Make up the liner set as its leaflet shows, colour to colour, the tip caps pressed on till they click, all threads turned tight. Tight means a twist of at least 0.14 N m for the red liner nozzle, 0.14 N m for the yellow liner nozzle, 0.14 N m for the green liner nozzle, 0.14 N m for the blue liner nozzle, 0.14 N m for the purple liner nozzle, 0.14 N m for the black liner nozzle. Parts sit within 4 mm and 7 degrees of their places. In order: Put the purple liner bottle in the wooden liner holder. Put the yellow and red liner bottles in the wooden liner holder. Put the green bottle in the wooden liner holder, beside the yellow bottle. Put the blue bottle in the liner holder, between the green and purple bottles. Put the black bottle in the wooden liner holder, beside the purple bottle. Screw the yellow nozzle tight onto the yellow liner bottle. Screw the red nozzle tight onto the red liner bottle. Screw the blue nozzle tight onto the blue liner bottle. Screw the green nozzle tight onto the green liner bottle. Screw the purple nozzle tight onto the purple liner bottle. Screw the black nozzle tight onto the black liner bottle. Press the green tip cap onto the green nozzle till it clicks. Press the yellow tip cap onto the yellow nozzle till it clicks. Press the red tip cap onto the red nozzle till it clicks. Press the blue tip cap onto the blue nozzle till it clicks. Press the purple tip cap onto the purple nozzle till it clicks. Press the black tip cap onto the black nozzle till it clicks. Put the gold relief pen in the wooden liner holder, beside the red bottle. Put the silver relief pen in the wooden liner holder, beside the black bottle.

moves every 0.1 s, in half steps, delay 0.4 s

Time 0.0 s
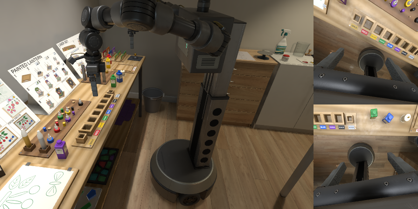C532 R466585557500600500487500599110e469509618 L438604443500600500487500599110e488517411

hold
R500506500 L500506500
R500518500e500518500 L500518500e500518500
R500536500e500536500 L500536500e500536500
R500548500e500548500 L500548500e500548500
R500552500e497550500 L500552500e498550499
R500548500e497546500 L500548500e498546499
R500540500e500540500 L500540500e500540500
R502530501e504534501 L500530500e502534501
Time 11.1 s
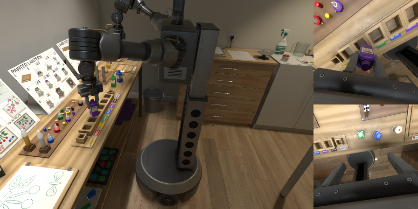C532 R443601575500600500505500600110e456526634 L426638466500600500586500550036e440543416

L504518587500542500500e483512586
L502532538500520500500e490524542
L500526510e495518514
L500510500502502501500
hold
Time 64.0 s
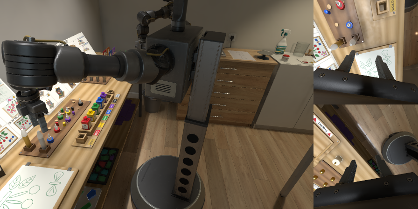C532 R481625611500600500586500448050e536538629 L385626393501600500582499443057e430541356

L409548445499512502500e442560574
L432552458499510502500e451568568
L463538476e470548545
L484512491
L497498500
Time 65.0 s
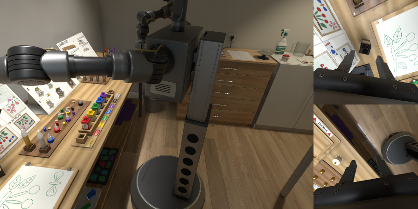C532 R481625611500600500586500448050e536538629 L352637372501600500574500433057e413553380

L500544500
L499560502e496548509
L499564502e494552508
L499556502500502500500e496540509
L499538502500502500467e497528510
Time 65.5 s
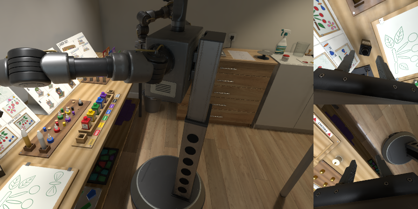C532 R481625611500600500586500448050e536538629 L352642372500600500574500433057e412556379

L500516500e496512505
Le502504501
hold
hold
hold
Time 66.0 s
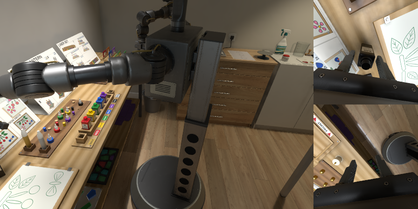C532 R481625611500600500586500448050e536538629 L352655373500600500573499432057e411566382

hold
hold
L500488500
L502466501
L504436505500498500500
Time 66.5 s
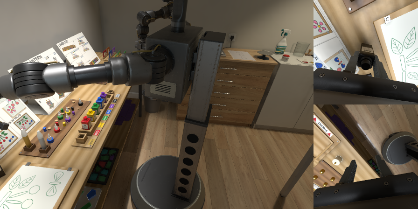C532 R481625611500600500586500448050e536538629 L352654373500600500573500432036e411566382

L511406515500494500500
L516384529500492500500
L519374538500490500500
L525380548501488498500e523414489
L531390559501488498500e525412493
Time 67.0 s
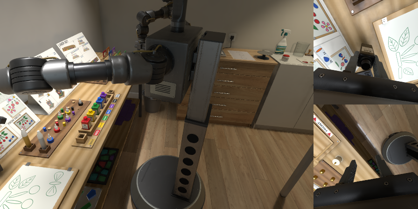C532 R480625611500600500586500448050e536538629 L353642374500600500575500433036e413557379

L542418575501486498500e523426495
L552464596501486498500e519454494
L560496612500488500500e510472500
L562510619501488498500e500484510
L563512622501488498500e492492521
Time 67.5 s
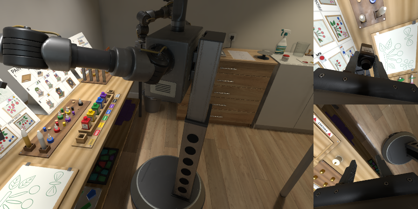C532 R481625611500600500586500448050e536538629 L360613388499600500581500442036e419536374

L564514623501488498500e484498533
L564512620501488498500e481498543
L564512623501488498500e481486558
L564514623501488498500e481480570
L564512623501488498500e480486576
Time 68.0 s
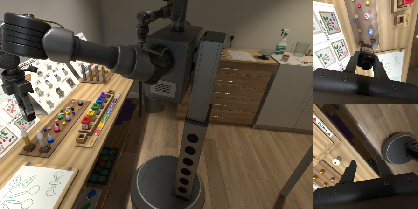C532 R481625611500600500586500448050e536538629 L376614419499600499587500452036e419531378

L564512620501488498500e478498582
L564512620501488498500e479502591
L564514620501488498500e483504599
L564514620501488498500e490502603
L564512620503488500500
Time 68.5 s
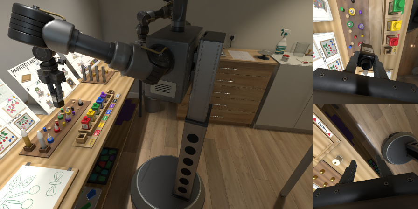C532 R481625611500600500586500448050e536538629 L391617447499600499592500461036e415528392

L564512620502488501500
L562510616500488500500
L562512619500486500500
L561514618500486500500e526512617
L562516616503488500500e535514616
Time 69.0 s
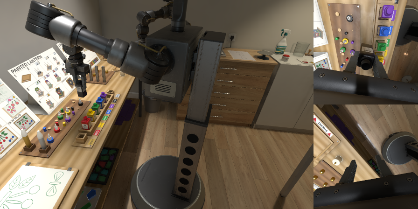C532 R481625611500600500586500448050e536538629 L410621482500600500596500473036e411530425

L554534603503488500500
L541570574500488500500
L523588544500490500500
L507576517
L500550503
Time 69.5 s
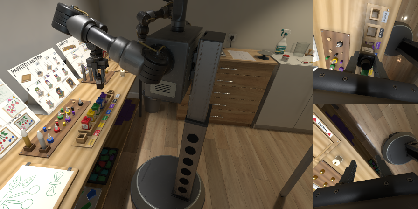C532 R481625612500600500586500448050e536538629 L426627513500600500599500485036e418535456

hold
hold
hold
hold
L498508499
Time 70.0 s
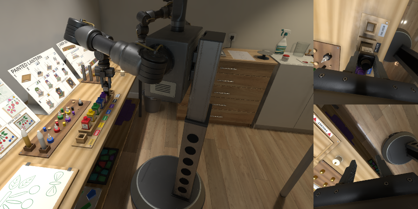C532 R480625611500600500586500448050e536538629 L429643519500600500599500489036e419548465

L500518497
L501530498
L503536500502502501500
L502536501
L500530500500500500500e501516506
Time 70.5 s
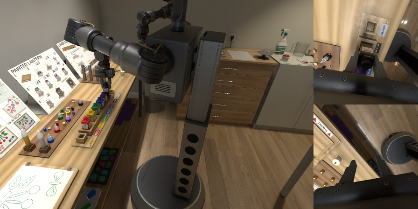C532 R481625611500600500586500448050e536538629 L429644519500600500599500489036e419549465

L500518497
L501506498
hold
hold
L500500500500500500515
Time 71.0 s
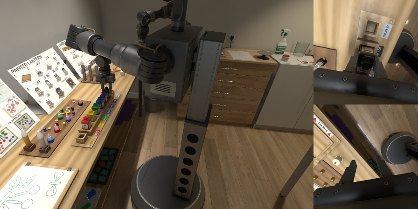C532 R481625612500600500586500448050e536538629 L429652519500600500599500488036e419554466

hold
hold
hold
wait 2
L501498498
L501480498
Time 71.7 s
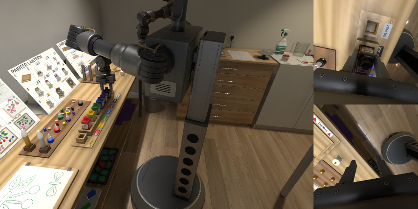C532 R481625611500600500586500448050e536538629 L429652519500600500599500488051e419554466

L497458498500502500497
L483442486500508500500
L465438470500514500500
L439460448500526500500
L417488430500538500496e475474435
L408510422498544499500e473488429
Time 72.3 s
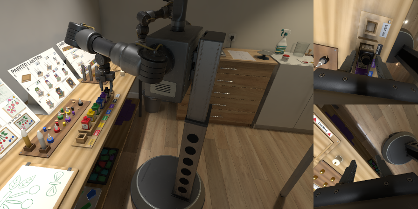C532 R481625612500600500586500448050e536538629 L428645518500600500599500486048e418549463

L408518422498542499500e476494434
L408524422500542500500
L408526422500544500500
L410528423500544500500e480522442
L412526424500542500497e482528446
